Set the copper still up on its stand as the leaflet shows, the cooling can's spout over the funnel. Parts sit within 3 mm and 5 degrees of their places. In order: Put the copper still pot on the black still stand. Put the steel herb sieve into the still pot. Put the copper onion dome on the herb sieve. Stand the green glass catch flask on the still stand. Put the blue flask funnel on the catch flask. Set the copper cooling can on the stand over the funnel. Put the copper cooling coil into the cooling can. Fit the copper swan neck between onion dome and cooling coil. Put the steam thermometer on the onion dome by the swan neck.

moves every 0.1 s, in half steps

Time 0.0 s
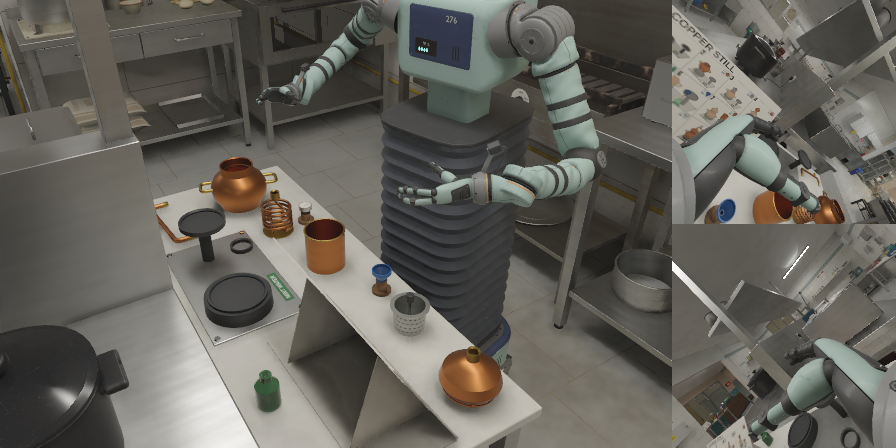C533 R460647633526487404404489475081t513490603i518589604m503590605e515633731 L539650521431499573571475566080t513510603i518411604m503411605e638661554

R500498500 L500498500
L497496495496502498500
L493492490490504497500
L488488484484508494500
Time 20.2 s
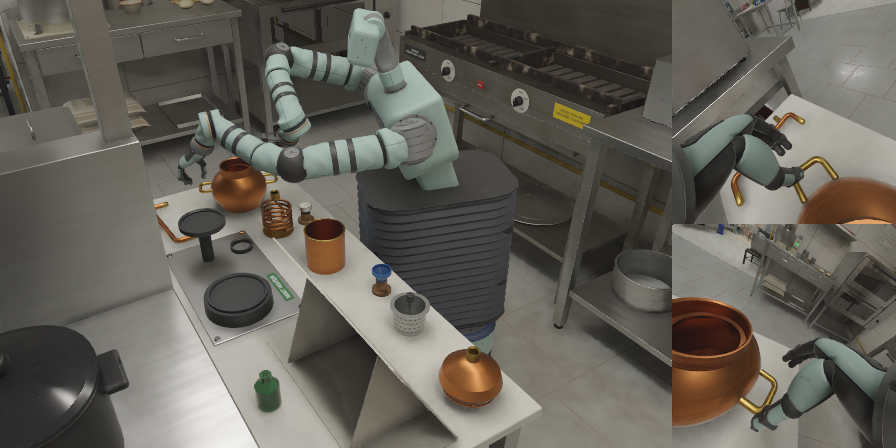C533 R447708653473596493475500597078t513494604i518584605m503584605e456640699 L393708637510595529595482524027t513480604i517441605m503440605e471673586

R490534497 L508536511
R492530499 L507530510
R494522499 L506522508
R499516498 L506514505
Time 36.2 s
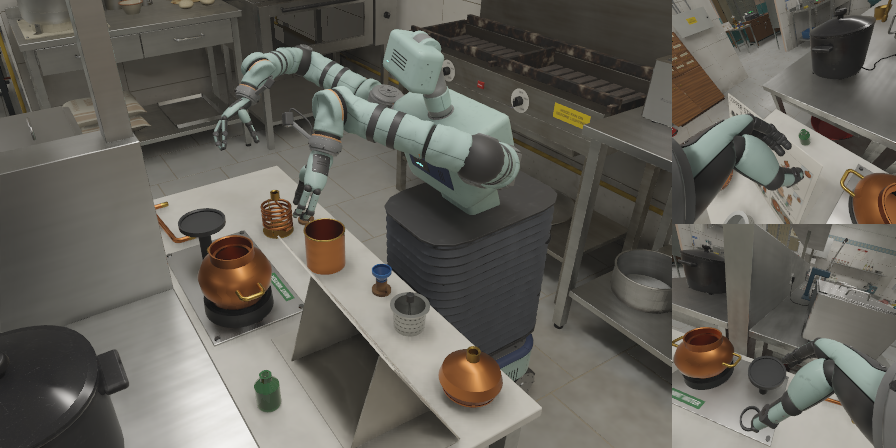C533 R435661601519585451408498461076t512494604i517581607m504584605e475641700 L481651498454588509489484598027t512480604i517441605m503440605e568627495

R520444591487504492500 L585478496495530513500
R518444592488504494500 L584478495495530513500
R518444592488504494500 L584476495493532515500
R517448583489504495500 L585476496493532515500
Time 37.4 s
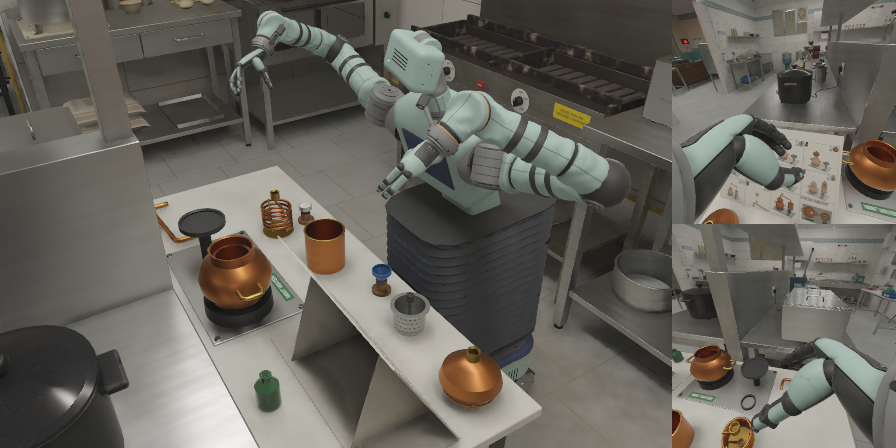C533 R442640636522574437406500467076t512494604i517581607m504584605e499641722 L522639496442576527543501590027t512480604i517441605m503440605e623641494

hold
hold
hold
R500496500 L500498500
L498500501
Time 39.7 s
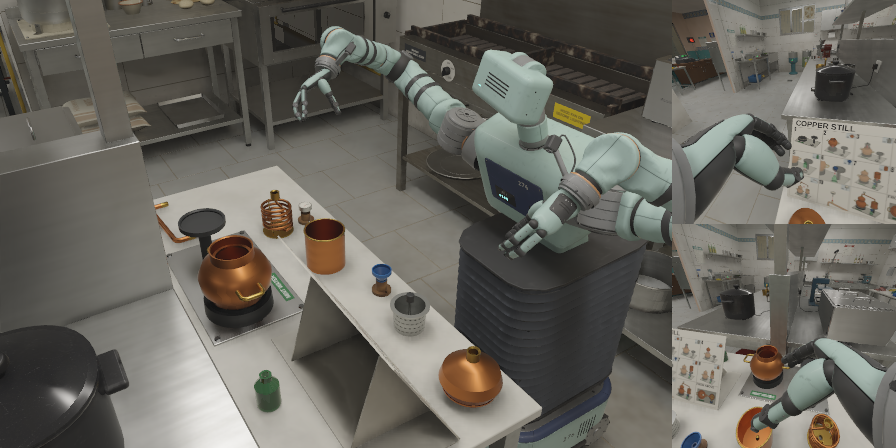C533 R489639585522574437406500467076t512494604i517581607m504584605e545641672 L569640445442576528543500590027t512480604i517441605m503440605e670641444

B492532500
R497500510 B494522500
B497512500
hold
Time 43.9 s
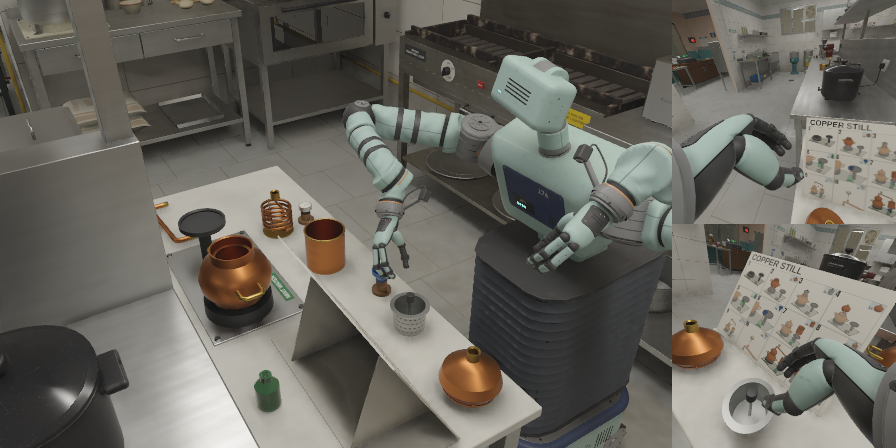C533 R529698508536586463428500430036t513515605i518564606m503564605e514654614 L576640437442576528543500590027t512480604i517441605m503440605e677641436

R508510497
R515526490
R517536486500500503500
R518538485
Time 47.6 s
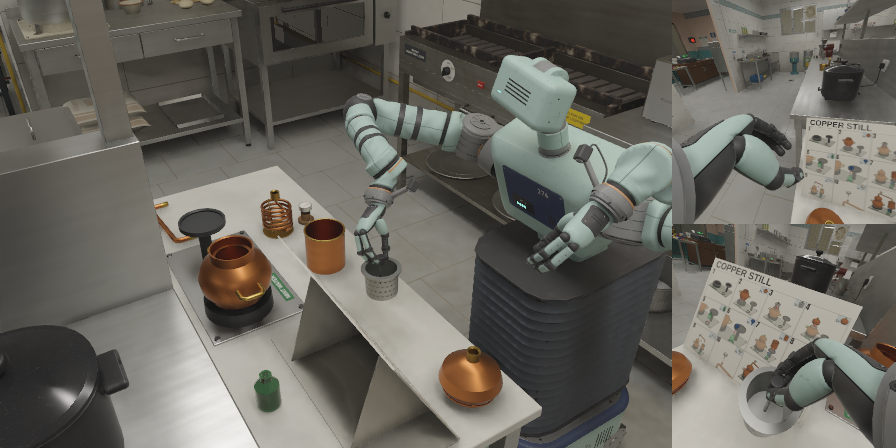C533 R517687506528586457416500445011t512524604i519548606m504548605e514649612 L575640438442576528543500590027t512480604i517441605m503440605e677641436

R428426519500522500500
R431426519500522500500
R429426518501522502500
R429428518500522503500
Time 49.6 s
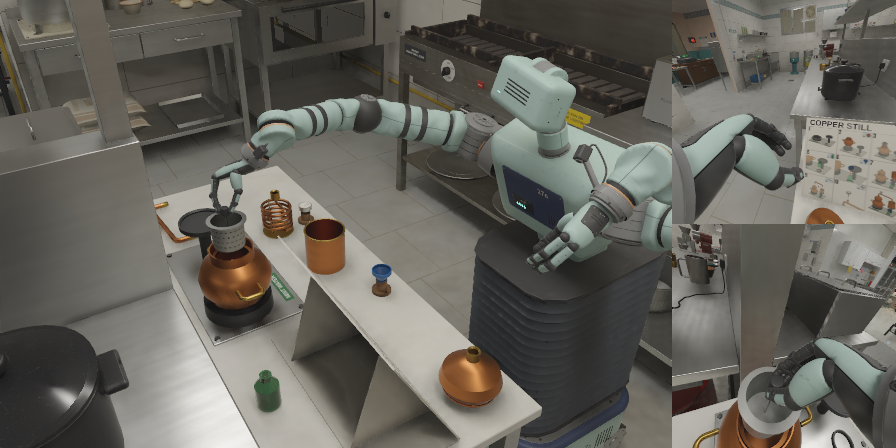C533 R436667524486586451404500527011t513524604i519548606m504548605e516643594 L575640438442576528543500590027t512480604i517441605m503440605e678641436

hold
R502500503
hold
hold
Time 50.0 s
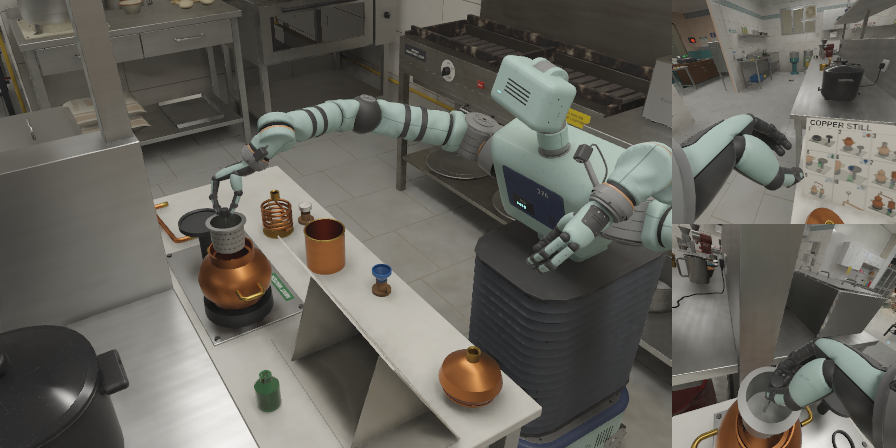C533 R436667524486586451404500527011t513524604i519548606m504548605e515643594 L575640437442576528543500590027t512480604i517441605m503440605e678641436

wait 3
R504496502
hold
hold
R504498502503500500500
R503498505
R503498505504500499500
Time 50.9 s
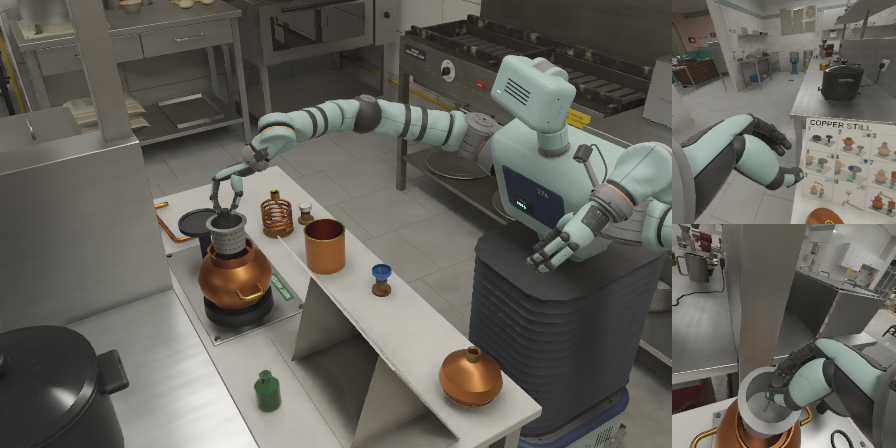C533 R436667524486587452404499527011t513524604i519548606m504548605e515643594 L575640437442576528543500590027t512480604i517441605m503440605e678641436

R502500503506500498500
R502500503506500498500
R502500503504500499500
R504506502
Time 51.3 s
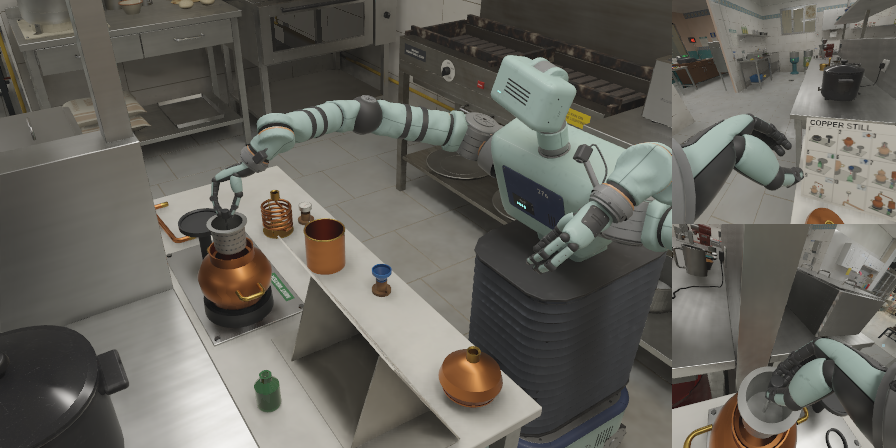C533 R436668524487589456404499527011t513524604i519548606m504548605e516643592 L575640437442576528543500590027t512480604i517441605m503440605e678641436

R502514503
R502520503
R502526503
R502530503
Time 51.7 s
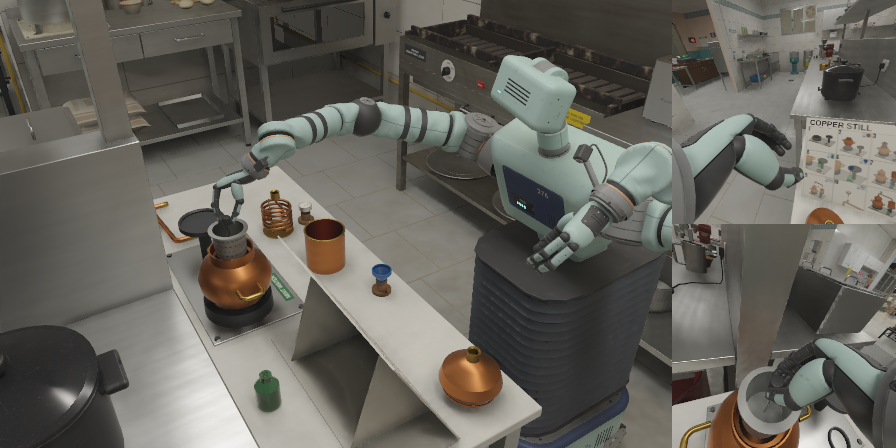C533 R436673524487589456404499527011t513524604i519548606m504548605e515645593 L575640438442576528543500590027t512480604i517441605m503440605e678641436

R504534502
R502538503
R502536503
R502534503
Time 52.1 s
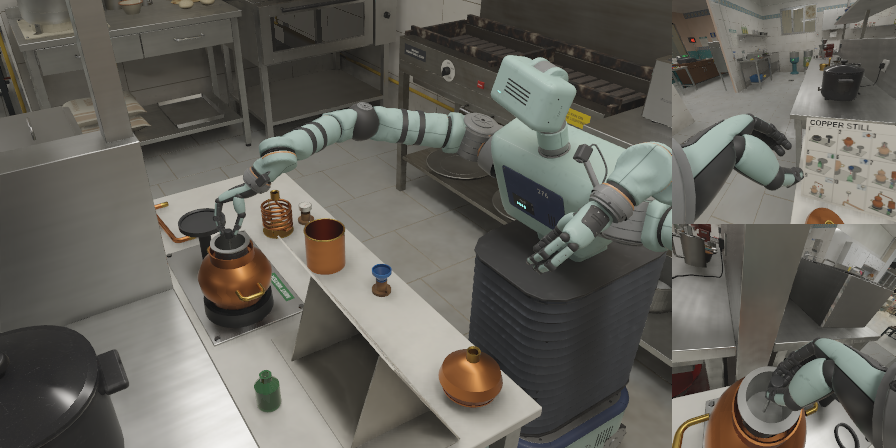C533 R436682524487589456404499527011t513524604i519548606m504548605e514649595 L575640437442576528543500590027t512480604i517441605m503440605e678641436

R502530503
R502524503
R502518503
R504514502
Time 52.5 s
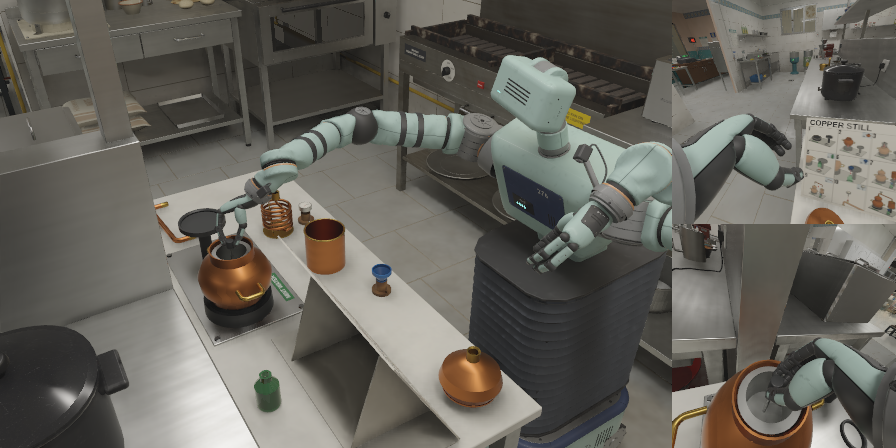C533 R436689524487589456404499527011t513524604i519548606m504548605e513651596 L575640438442576528543500590027t512480604i517441605m503440605e678641436

R504510502
R502504503
hold
hold
Rt500508498i499494498m500498499
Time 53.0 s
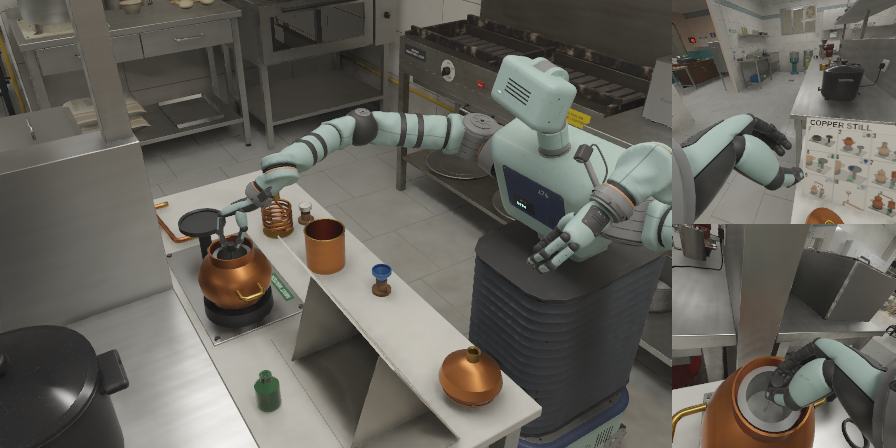C533 R436690525487589456404499527012t513523605i518549606m504548605e513652596 L576640437442576528543500590027t512480604i517441605m503440605e678641436

Rt500503500i499498500m500499500
Rt500499500i500501500m500501500
Rt500499500i500501500m500502500
Rt500498500i500502500m500502500
Rt500498500i500502500m500503500
Rt500495499i500507499m500507500
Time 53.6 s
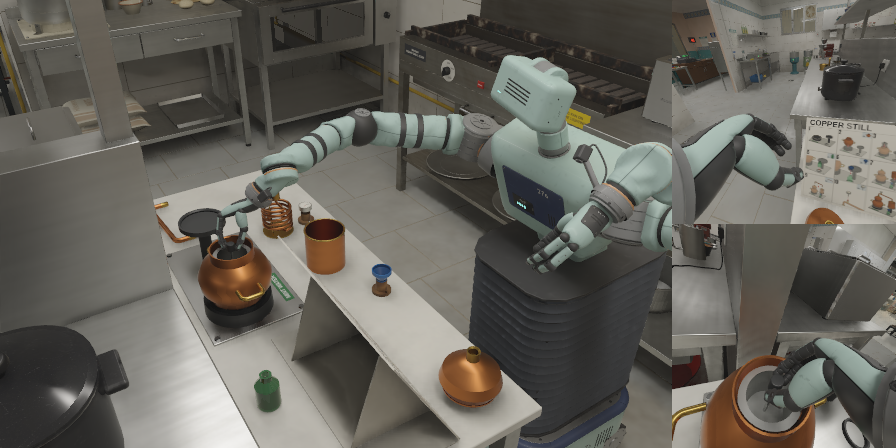C533 R436691525487589456404499527017t513521605i519551606m504550605e513652596 L575640437442576528543500590027t512480604i517441605m503440605e677641436

Rt500490499i500513499m500513500
Rt500488499i500516499m500516500
Rt499492500i499512500
Rt499497500
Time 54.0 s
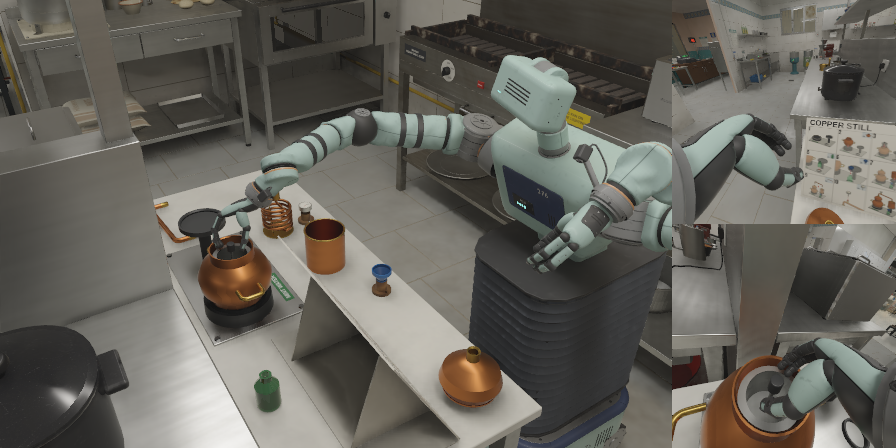C533 R436690525487589456404499527042t513511604i518566605m504565605e513652596 L576640438442576528543500590027t512480604i517441605m503440605e678641436

hold
R502494503
R503480505
R506464508
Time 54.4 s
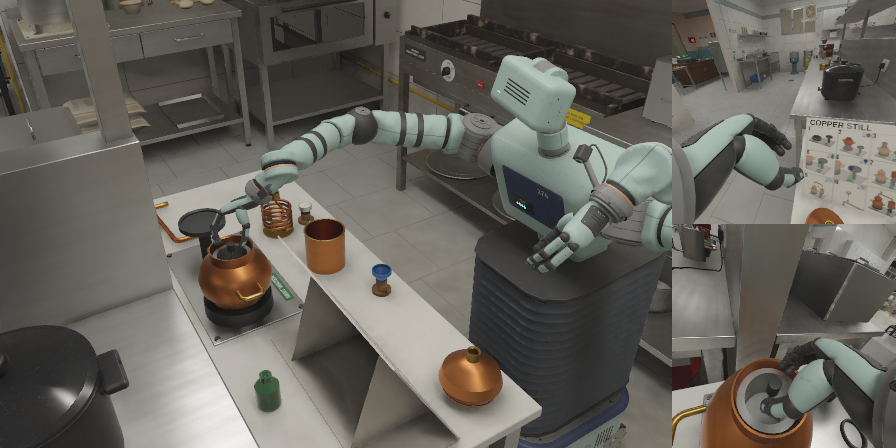C533 R436688525487589456404499527044t513511604i518568605m504567605e513652596 L575640437442576528543500590027t512480604i517441605m503440605e678641436

R512446511
R520434508500496500500
R542432490500488500500
R565438471497478500500
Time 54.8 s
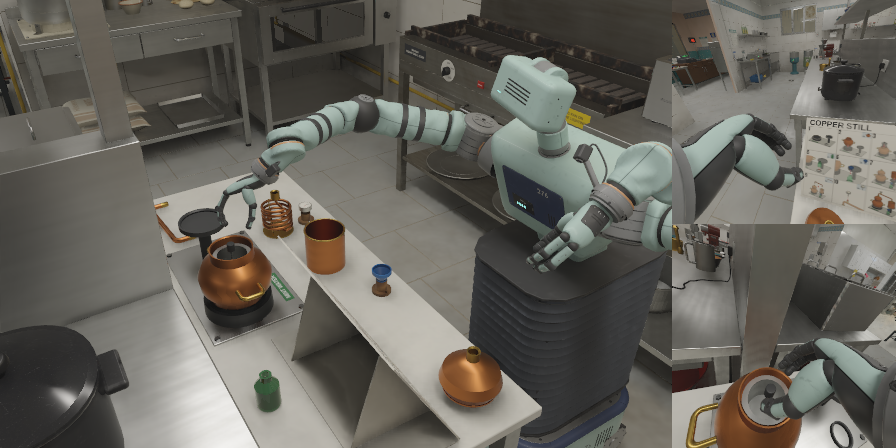C533 R443674524489589455402499521044t513511604i518568605m504567605e515645599 L576640438442576528543500590027t512480604i517441605m503440605e678641436

R577444460497474500500
R583448454498474497500
R585452450498472497500
R585458450496470498500
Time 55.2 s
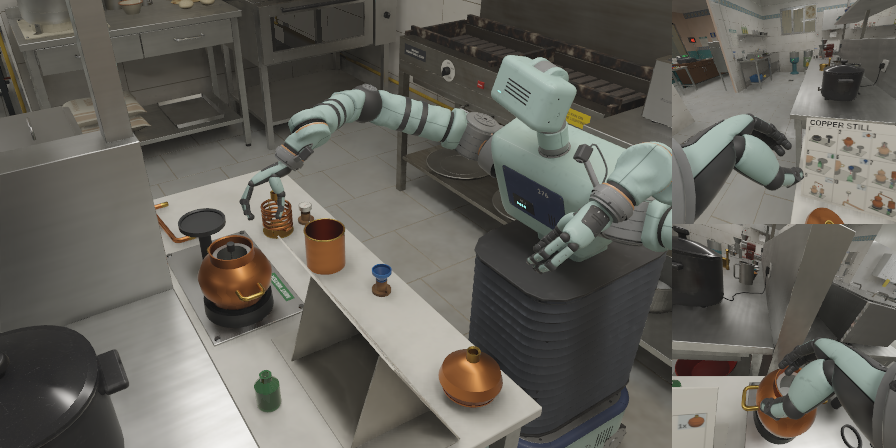C533 R461664513500588452400500501044t513511604i518568605m504567605e516639602 L576640437442576528543500590027t512480604i517441605m503440605e678641436

R589466450496470498500
R591476448498470497500
R591488446498468497500
R591498446496468498500
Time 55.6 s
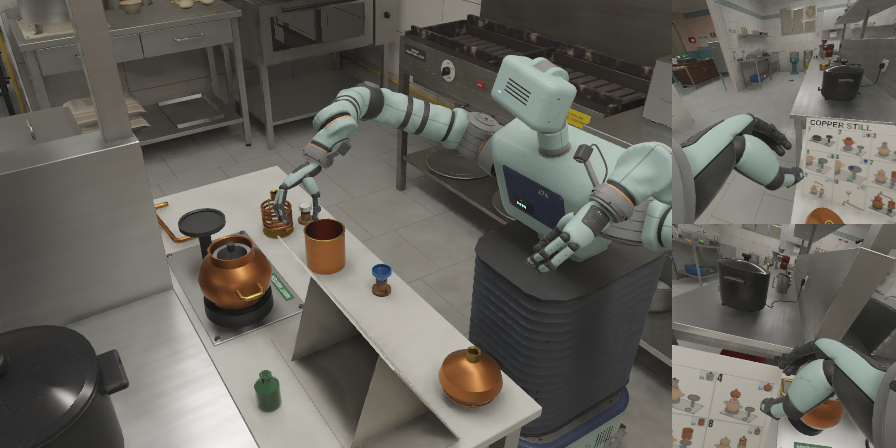C533 R481660501512587452402501478044t513511604i518568605m504567605e517637600 L576640437442576528543500590027t512480604i517441605m503440605e677641436

R590508447496470498500
R591520448496470498500
R588530451496470498500
R585538450497470495500
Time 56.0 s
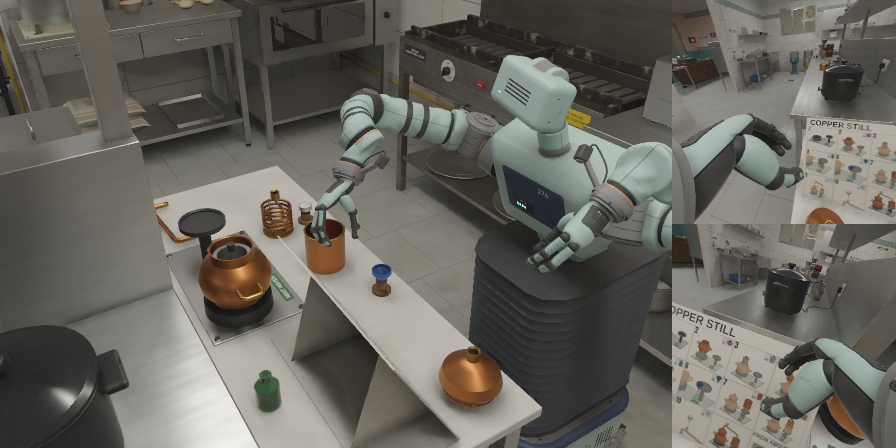C533 R501666489523586454410501457044t513511604i518568605m504567605e516639595 L576640437442576528543500590027t512480604i517441605m503440605e677641436

R582544452498472497500
R582548452496472498500
R582546452496472498500
R580546454496474498500
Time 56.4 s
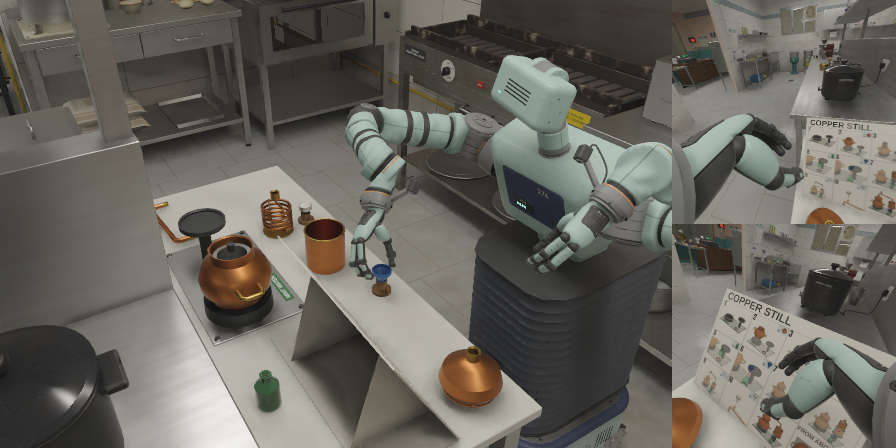C533 R519677478534585459421501439044t513511604i518568605m504567605e516646586 L576640437442576528543500590027t512480604i517441605m503440605e677641436

R581546455496474498500
R583546454496472498500
R580546454496472498500
R578544455496474498500
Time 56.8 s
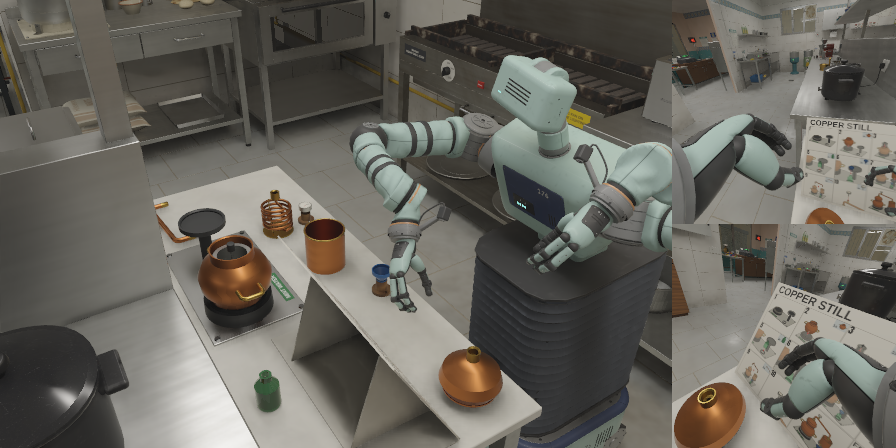C533 R535686468542583464434501425044t513511604i518568605m504567605e517653575 L576640437442576528543500590027t512480604i517441605m503440605e677641436

R572540459499478498500
R562532466497480500500
R548524474497484500500
R535518483497488500500
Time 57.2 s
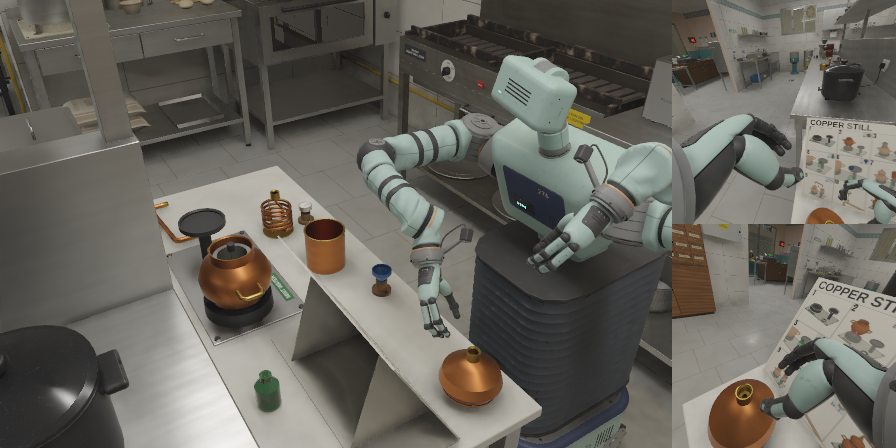C533 R549695460548583470446501416044t513511604i518568605m504567605e521659566 L576640437442576528543500590027t512480604i517441605m503440605e677641436

R519508492
R506500498
hold
hold
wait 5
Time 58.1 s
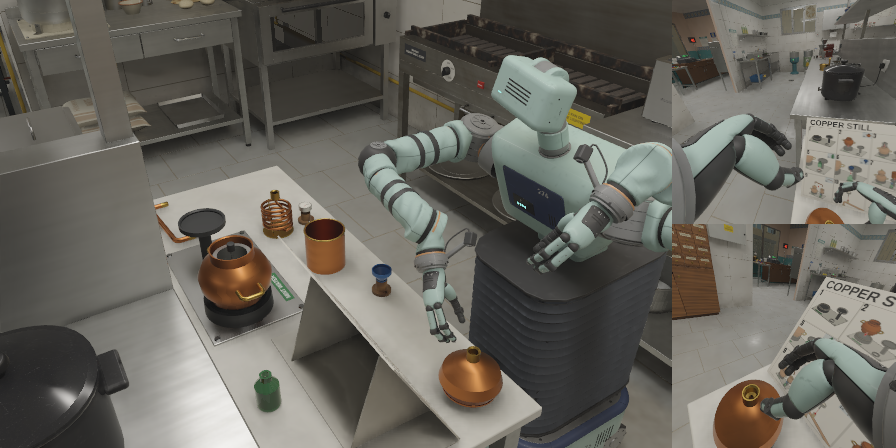C533 R552696459549582471448500414044t513511604i518568605m504567605e522661564 L576640437442576528543500590027t512480604i517441605m503440605e677641436

R510508500499498498500t500499500i500501500m500501500
R519522496
R524530493
R524534493
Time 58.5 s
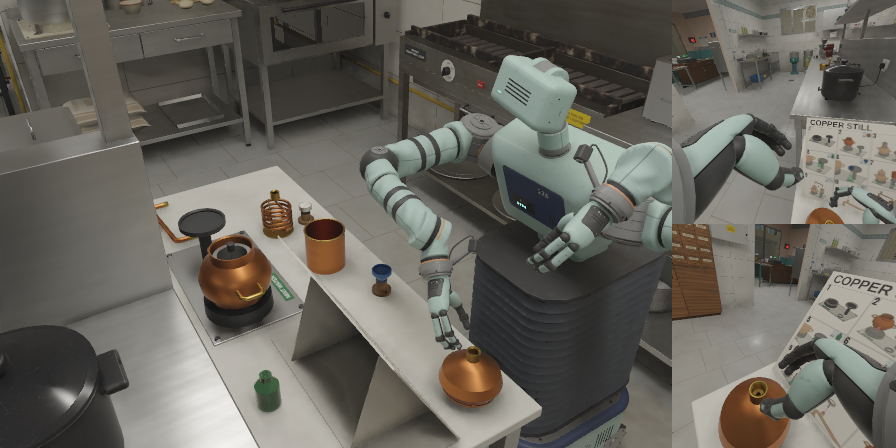C533 R555701457550582471449500414046t512510604i518569605m504568605e523663562 L576640437442576528543500590027t512480604i517441605m503440605e677641436

R523532491
R520526493
R517520496
R510514498
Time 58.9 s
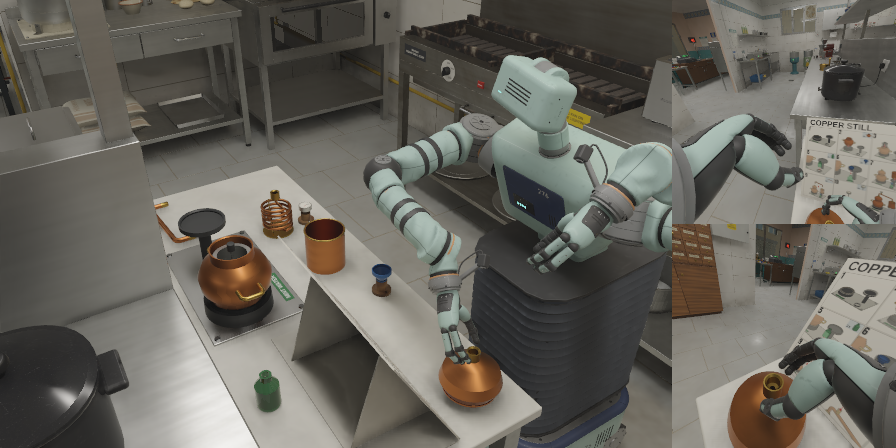C533 R559707455549582471449500414046t512510604i518569605m504568605e525667559 L576640437442576528543500590027t512480604i517441605m503440605e677641436

R507506500
hold
hold
hold
Rt500506500i500495500m500495500
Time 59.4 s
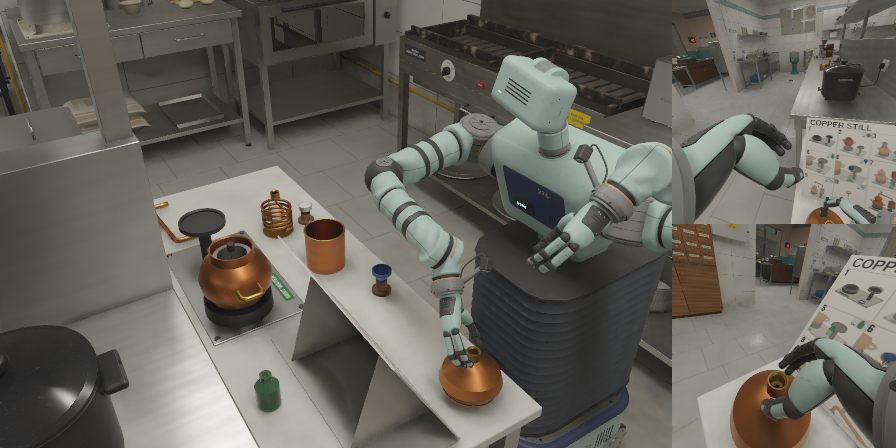C533 R560709455549582471449500414046t512510604i518569605m504568605e525668558 L576640437442576528543500590027t512480604i517441605m503440605e677641436

hold
Ri500495500
Rt500504500i500495500m500495500
Rt500503500i500495500m500495500
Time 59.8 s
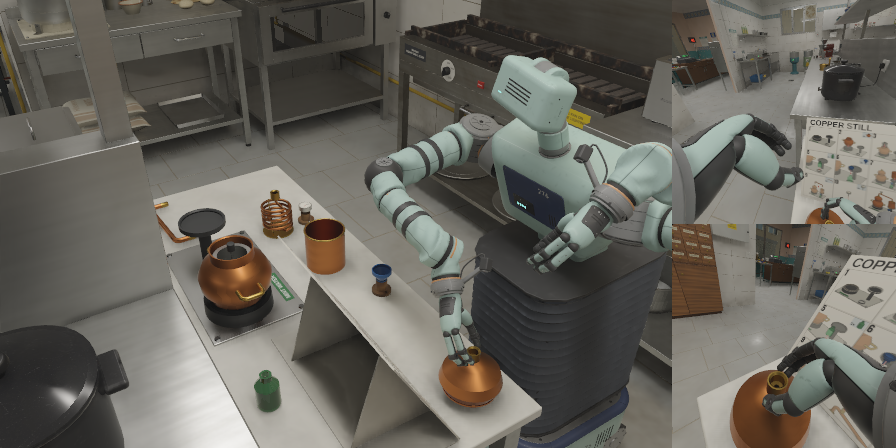C533 R560709455549582471449500414033t513516604i518562605m504562605e525668558 L576640437442576528543500590027t512480604i517441605m503440605e677641436

Rt500503500i500495500
Rt500503500i500495500m500495500
Rt500503500i500495500m500496500
Rt500503500i500495500m500496500
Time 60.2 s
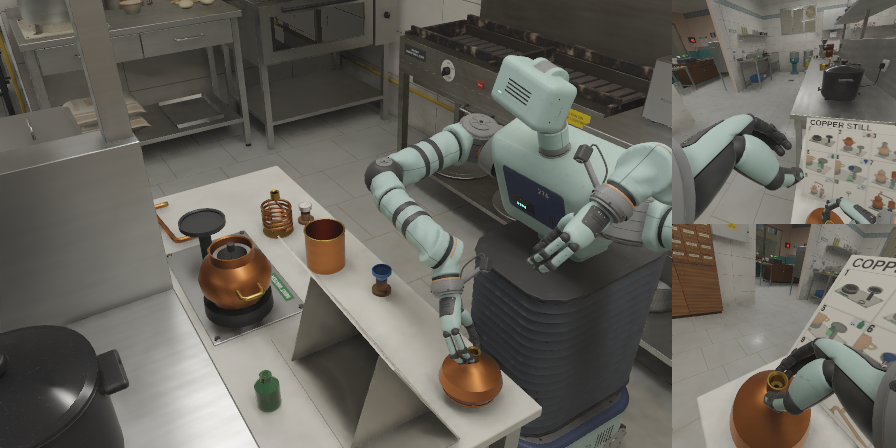C533 R560709455549582471449500414024t513520604i518556606m504556605e525668558 L576640437442576528543500590027t512480604i517441605m503440605e677641436

Rt500503500i500495500m500495500
Rt500504500i500499500
Rt500501500i500497499m500500499
Rt501507499i500494498m500499499
Rt501513497i500490497m500497498
R500488503t501514496i499490497m500496499
R500474503t501515496i499489497m500495499
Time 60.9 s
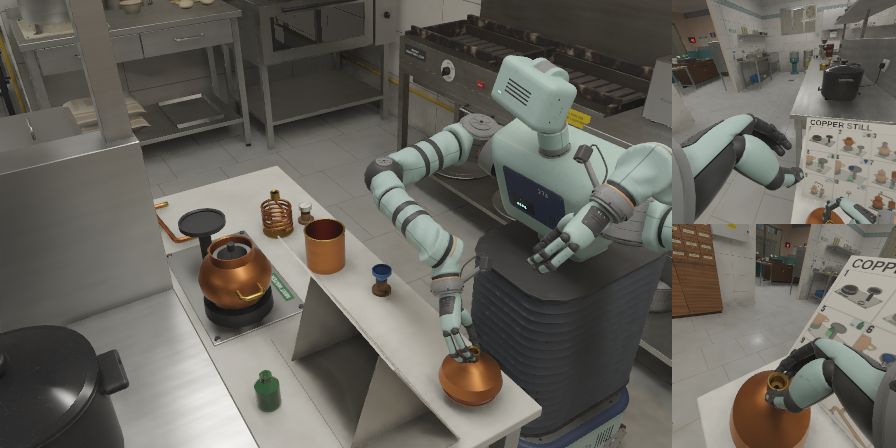C533 R560708455549582471449500414020t512522604i518554605m503555605e525668558 L576640437442576528543500590027t512480604i517441605m503440605e677641436

R495458506500502500500m500494499
R485446513500504500500m500494498
R472436522500508500500
R456432531500514500500
